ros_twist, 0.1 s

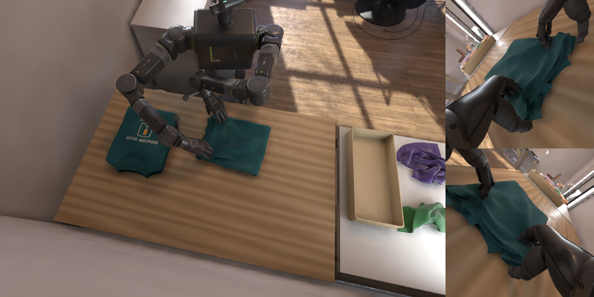R 523 -123 32, 0 6 -100, 3 100 6, 62, tips 15 8 124, 21 85 126, 4 85 125, -12 86 121, -28 88 109. L 333 -58 32, 4 4 -100, -72 -69 -6, 72, tips 15 -3 124, 21 -90 126, 4 -90 126, -13 -90 122, -28 -92 108. Base. Camera 968 -4 1070, -40 -1 -92, 0 100 -1

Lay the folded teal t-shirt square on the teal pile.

right_twist: {linear: {x: -0.023, y: 0.005, z: 0.000}, angular: {x: 0.00, y: 0.00, z: 0.00}}
right_gripper: {position: 0.062}
right_thumb: {thumb_x: 0.000, thumb_y: 0.000, thumb_z: 0.000}
right_index: {index_x: 0.000, index_y: 0.000, index_z: 0.000}
right_middle: {middle_x: 0.000, middle_y: 0.000, middle_z: 0.000}
right_ring: {ring_x: 0.000, ring_y: 0.000, ring_z: 0.000}
right_little: {little_x: 0.000, little_y: 0.000, little_z: 0.000}
left_twist: {linear: {x: -0.025, y: 0.006, z: -0.002}, angular: {x: 0.00, y: 0.00, z: 0.00}}
left_gripper: {position: 0.071}
left_thumb: {thumb_x: 0.000, thumb_y: 0.000, thumb_z: 0.000}
left_index: {index_x: 0.000, index_y: 0.000, index_z: 0.000}
left_middle: {middle_x: 0.000, middle_y: 0.000, middle_z: 0.000}
left_ring: {ring_x: 0.000, ring_y: 0.000, ring_z: 0.000}
left_little: {little_x: 0.000, little_y: 0.000, little_z: 0.000}
cmd_vel: {linear: {x: 0.000, y: 0.000}, angular: {z: 0.00}}
